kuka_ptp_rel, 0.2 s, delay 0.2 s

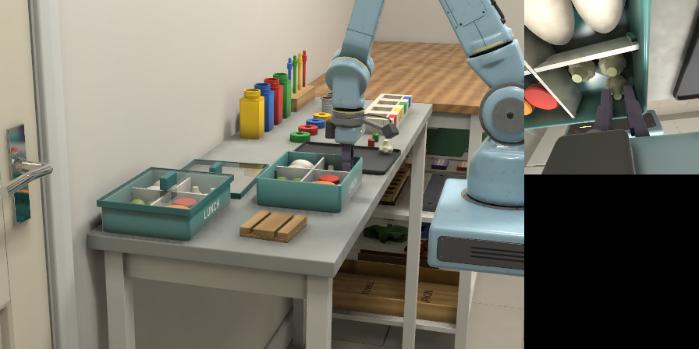R joints 3 23 1 142 -4 17 -5, 374 -5 43, 0 1 -100, -2 -100 -1, 16. Torso joints 521. Base. Camera 54 1686 516, 27 -92 -28, -96 -28 0

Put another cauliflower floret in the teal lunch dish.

GRIP(20.8)
